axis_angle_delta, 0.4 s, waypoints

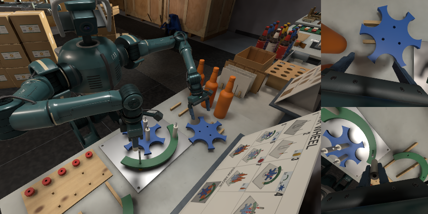R 449 -124 211, 0 0 -100, 82 -57 0, 20. L 490 341 63, 41 -4 -91, -26 -96 -7, 110. Base. Camera 765 -373 724, -48 59 -65, 76 65 3

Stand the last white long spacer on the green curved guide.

right position: 0.5 1.5 0.0; rotation: 0.60 -0.62 -0.51 0.5; gripper: 0.0
left position: -0.1 0.0 0.0; rotation: -0.05 0.30 -0.95 0.8
base: 0.0 0.0 0.0
